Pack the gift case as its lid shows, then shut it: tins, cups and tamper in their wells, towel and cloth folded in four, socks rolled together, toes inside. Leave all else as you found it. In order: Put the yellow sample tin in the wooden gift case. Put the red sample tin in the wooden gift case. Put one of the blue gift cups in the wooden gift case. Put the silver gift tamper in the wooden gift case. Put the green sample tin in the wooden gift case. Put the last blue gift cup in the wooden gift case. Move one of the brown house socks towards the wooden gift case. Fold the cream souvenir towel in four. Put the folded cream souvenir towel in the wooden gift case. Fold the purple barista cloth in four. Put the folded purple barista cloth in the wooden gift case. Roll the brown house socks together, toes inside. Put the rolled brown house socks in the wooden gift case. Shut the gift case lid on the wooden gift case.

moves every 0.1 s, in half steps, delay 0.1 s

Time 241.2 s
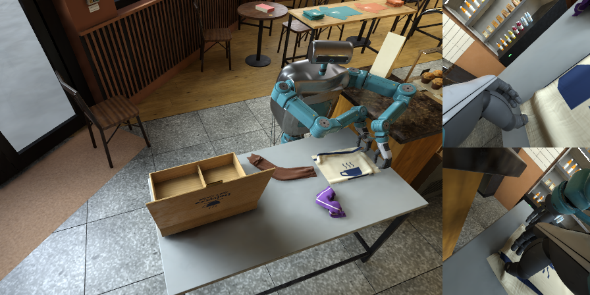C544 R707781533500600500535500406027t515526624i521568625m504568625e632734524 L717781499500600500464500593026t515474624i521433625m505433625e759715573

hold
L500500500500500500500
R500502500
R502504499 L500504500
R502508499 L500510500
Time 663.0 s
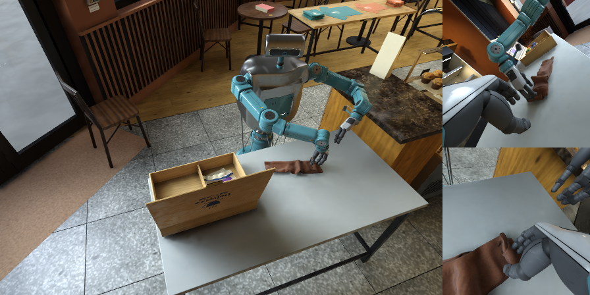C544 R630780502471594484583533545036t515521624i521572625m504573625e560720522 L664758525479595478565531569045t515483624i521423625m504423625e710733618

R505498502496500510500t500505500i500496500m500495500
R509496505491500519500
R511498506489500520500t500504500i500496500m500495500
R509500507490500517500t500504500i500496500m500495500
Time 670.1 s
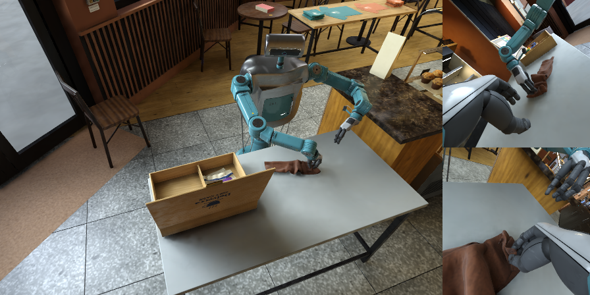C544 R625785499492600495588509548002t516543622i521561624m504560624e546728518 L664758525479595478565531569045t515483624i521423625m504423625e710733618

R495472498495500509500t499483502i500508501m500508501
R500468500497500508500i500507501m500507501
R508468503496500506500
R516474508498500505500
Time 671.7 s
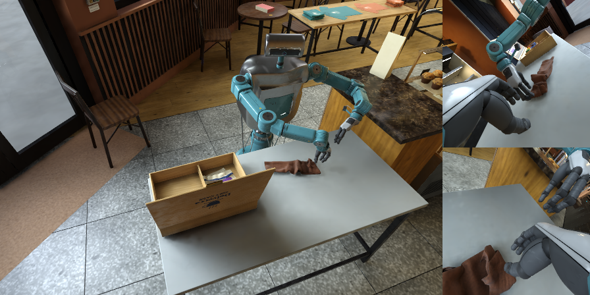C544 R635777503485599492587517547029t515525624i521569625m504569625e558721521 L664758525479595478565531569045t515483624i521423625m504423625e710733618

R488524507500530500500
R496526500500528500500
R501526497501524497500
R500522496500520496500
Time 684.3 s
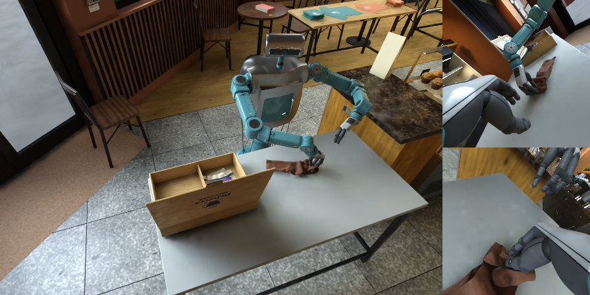C544 R629785502496600499598504520001t516534626i522551626m503550627e541728517 L664758525479595478565531569045t515483624i521423625m504423625e710733619

Rt501521492i498486494m501491495
Rt502523492i498485494m501490495
hold
R500502500
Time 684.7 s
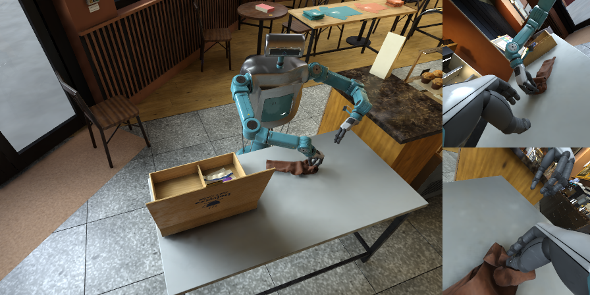C544 R629785502499600500598501520000t516535625i524549625m503549627e538730517 L664758525479595478565531569045t515483624i521423625m504423625e710733619

Rt502522492
R500500500501500497500
R500496500501500493500
R500490500503500486500
R502484499506500478500
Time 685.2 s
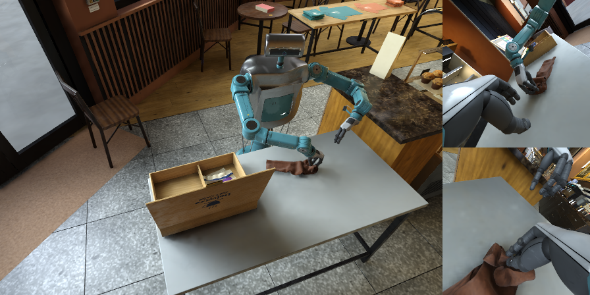C544 R629784502502600500598498520000t515536625i526546624m504549627e537730517 L664758525479595478565531569045t515483624i521423625m504423625e710733619

R504478500507500469500
R504478500507500465500
R505478502507500465500
R507480501507500465500
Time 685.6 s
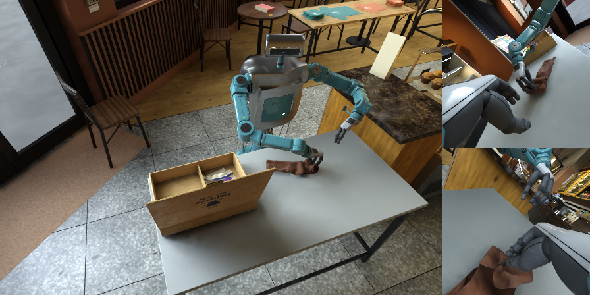C544 R630781503519598504596481520000t515536625i526546624m504549627e530736518 L664758525479595478565531569045t515483624i521423625m504423625e710733619

R507484501508500462500e477540518
R505488502508500462500
R503492501509500464500
R502496499507500465500
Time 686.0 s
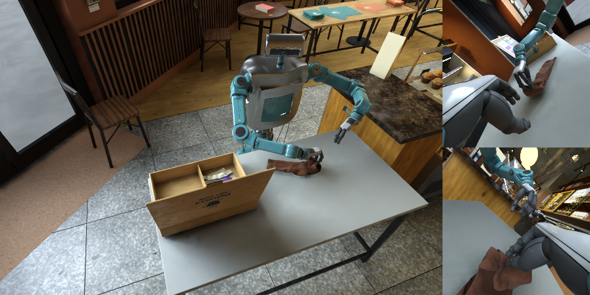C544 R632777503544589509587455518000t515536625i526546624m504549627e525744522 L664758525479595478565531569045t515483624i521423625m504423625e710733619

R502500499506500463500
R500500500508500462500
R496502500509500464500
R496504500508500466500
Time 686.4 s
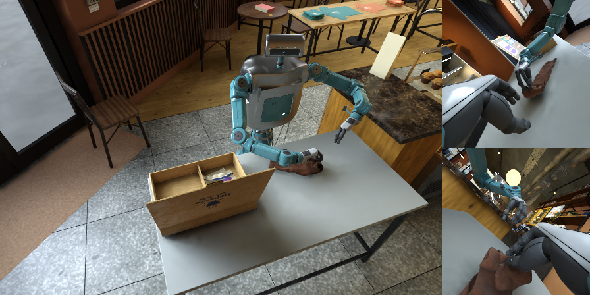C544 R633775503567573514572432515000t515536625i526546624m504549627e526756530 L664758525479595478565531569045t515483624i521423625m504423625e710733619

R496506500505500470500
R498504501503502481500
R500500500
R500498500500500500500
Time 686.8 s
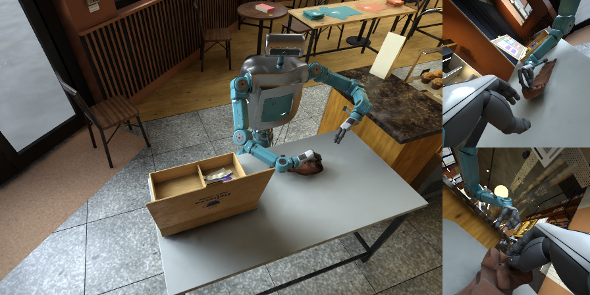C544 R633775503582555517554416511000t515536625i526546624m504549627e529763537 L664758525479595478565531569045t515483624i521423625m504423625e710733619

hold
hold
hold
hold
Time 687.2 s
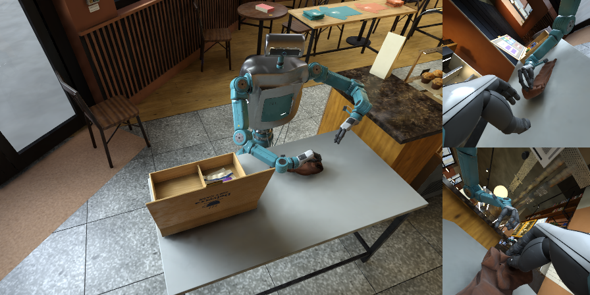C544 R633775503582554517553416511000t515536625i526546624m504549627e529763537 L664758525479595478565531569045t515483624i521423625m504423625e710733619

hold
hold
R493502499500502500500
R486502497500504500500
R480504498499504503500
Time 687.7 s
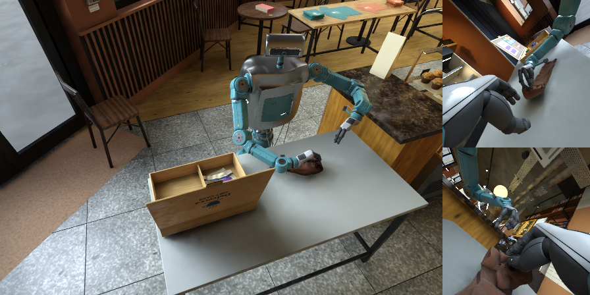C544 R632775503582554516553416511000t515536625i526546624m504549627e529763537 L664758525479595478565531569045t515483624i521423625m504423625e710733619

R480506498500504504500
R480508499498504505500
R482510499499506507500e471498497
R483512501500506511500
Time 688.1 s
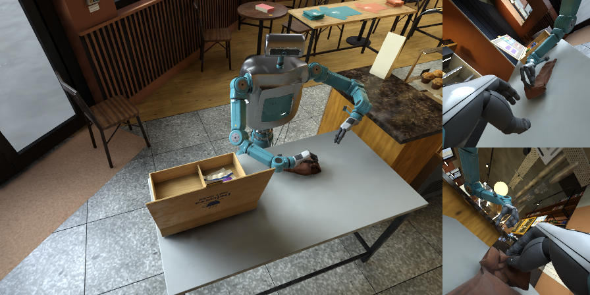C544 R628776502581557513556418510000t515536625i526546624m504549627e524764538 L664758525479595478565531569045t515483624i521423625m504423625e710733619

R485512500499504513500
R487512499498504516500
R487512499497504519500
R489510500497504523500
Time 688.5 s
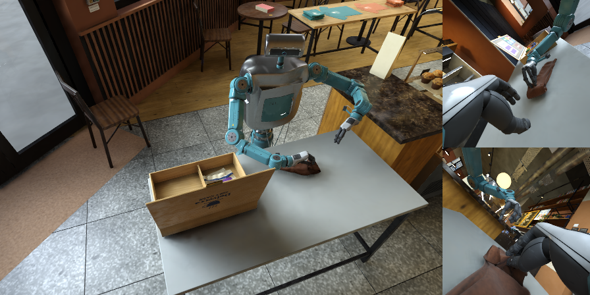C544 R624779502575566509565425508000t515536625i526546624m504549627e518762536 L664758525479595478565531569045t515483624i521423625m504423625e710733619

R492510501496504528500
R496508500497504529500
R498506501498504531500
R501504502498502531500
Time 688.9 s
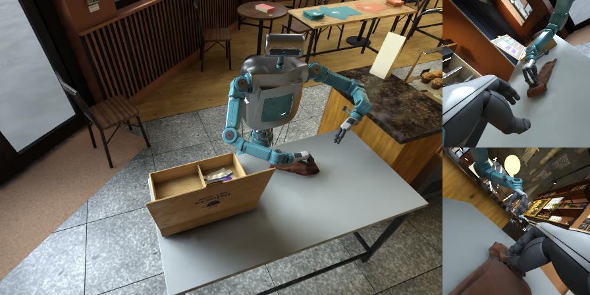C544 R622782502560580505579440507000t515536625i526546624m504549627e513756531 L664758525479595478565531569045t515483624i521423625m504423625e710733619

R502504499497502529500
R502504499499502520500e506462474
hold
hold
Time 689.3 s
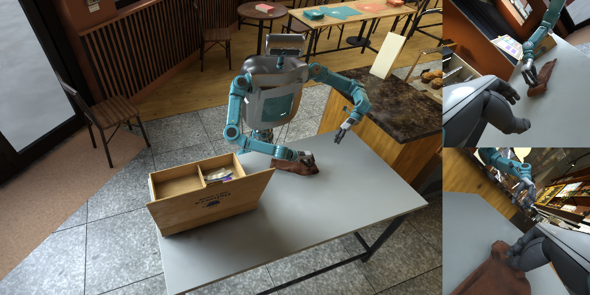C544 R622783502545589503589454507000t515536625i526546624m504549627e513746523 L664758525479595478565531569045t515483624i521423625m504423625e710733619

hold
R498504501498498516500t502518493i494493497m501494496
R496506500498498531500t501505497i496503500m500506498
R496504500496500538500t501490499i497519501m500518499
